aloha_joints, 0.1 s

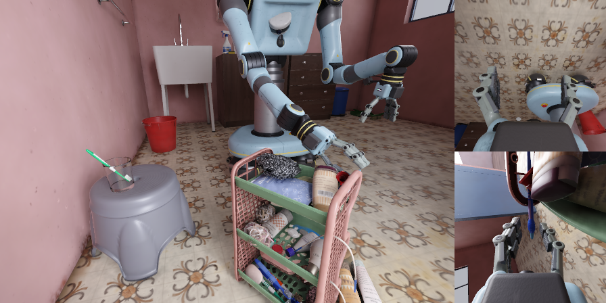R joints 47 -7 36 72 -17 -5, 752 -83 364, 81 38 -45, -35 -32 -88, 36. L joints 31 0 92 0 -115 0, 481 241 411, -18 0 -98, 0 -100 0, 104. Torso joints 115. Camera 1143 -491 599, -92 19 -35, 22 98 -3
[0.549, 0.001, 1.608, 0.002, -2.011, 0.000, 1.00, 0.827, -0.117, 0.631, 1.248, -0.303, -0.080, 0.35, 0.115]

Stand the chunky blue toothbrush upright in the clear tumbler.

[0.549, 0.001, 1.607, 0.003, -2.011, 0.000, 1.00, 0.878, -0.117, 0.532, 1.400, -0.287, -0.235, 0.35, 0.115]
